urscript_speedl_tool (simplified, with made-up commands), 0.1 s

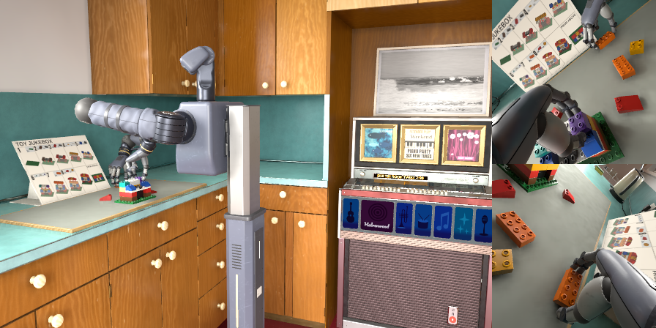R -623 379 2154, 0 100 0, -32 0 -95, 67, tips 15 4 125, 23 87 126, 6 86 125, -10 40 66, -22 39 60. L -470 312 1895, 1 100 1, 92 -1 -39, 30, tips 15 -23 124, 24 -68 125, 7 -68 125, -10 -43 56, -22 -42 51. Base. Camera 413, 0 13 99, 100 1 0

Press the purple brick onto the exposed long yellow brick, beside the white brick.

right: speedl(in_tool([0.000, 0.000, 0.000, 0.00, 0.00, 0.00]), a=5)
right: rq_move(93)
right: set_thumb([0.000, 0.011, 0.000])
right: set_index([0.000, -0.018, 0.000])
right: set_middle([0.000, -0.011, 0.000])
right: set_ring([0.000, 0.000, 0.000])
right: set_little([0.000, 0.000, 0.000])
left: speedl(in_tool([0.005, 0.026, -0.094, 0.00, 0.00, 0.00]), a=5)
left: rq_move(151)
left: set_thumb([0.003, 0.027, 0.001])
left: set_index([0.001, -0.042, 0.000])
left: set_middle([0.000, -0.032, 0.000])
left: set_ring([0.002, 0.004, 0.021])
left: set_little([-0.004, 0.010, 0.011])
set_base([0.000, 0.000, 0.00])
